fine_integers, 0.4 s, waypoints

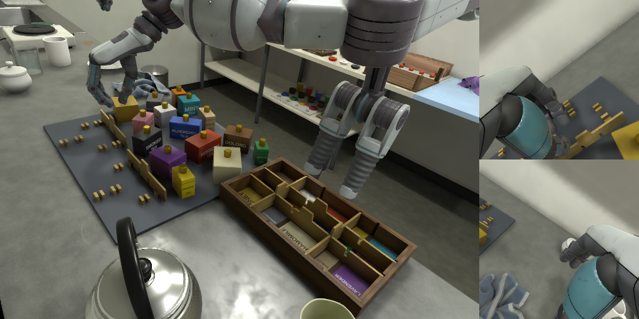R 591 -573 1162, 0 0 -100, 100 0 0, 119, tips 21 -14 152, 30 130 154, 6 130 155. L 789 -230 1015, 8 -1 -100, -99 12 -8, 13, tips 21 -41 153, 34 -75 154, 9 -75 154. Base. Camera 1029 478 1339, -57 -59 -56, -76 64 10
59094,-57255,116196,-22221,-22202,49,11900,2130,-1359,15191,2994,12959,15360,575,13026,15451,78911,-22996,101536,-20535,23108,-903,1317,2083,-4106,15256,3393,-7472,15449,858,-7454,15402,0,0,0

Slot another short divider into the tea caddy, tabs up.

59094,-57189,116269,-22224,-22215,0,11900,2125,-1353,15192,2996,12954,15362,572,13023,15453,79788,-25216,98512,-21563,22011,-966,1343,2083,-4085,15260,3392,-7476,15448,857,-7374,15404,-3,-8,1
